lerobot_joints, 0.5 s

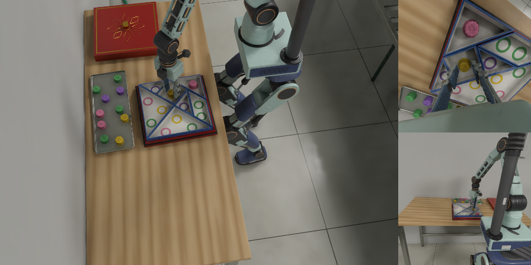R joints -7 25 19 121 -13 35 -8, 404 163 54, 0 0 -100, -69 72 0, 39. Torso joints 312. Base. Camera 420 1099 1378, -6 -48 -88, -99 15 -1
{"j1.pos": -7.4, "j2.pos": 25.2, "j3.pos": 18.7, "j4.pos": 121.0, "j5.pos": -13.4, "j6.pos": 35.4, "j7.pos": -8.2, "grip.pos": 28, "t1.pos": 312.0, "forward.pos": 0.0, "left.pos": 0.0, "turn_left.pos": 0.0}

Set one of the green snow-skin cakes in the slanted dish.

{"j1.pos": -1.6, "j2.pos": 27.2, "j3.pos": 18.4, "j4.pos": 111.4, "j5.pos": -12.1, "j6.pos": 42.8, "j7.pos": -16.1, "grip.pos": 30, "t1.pos": 311.9, "forward.pos": 0.0, "left.pos": 0.1, "turn_left.pos": 0.0}
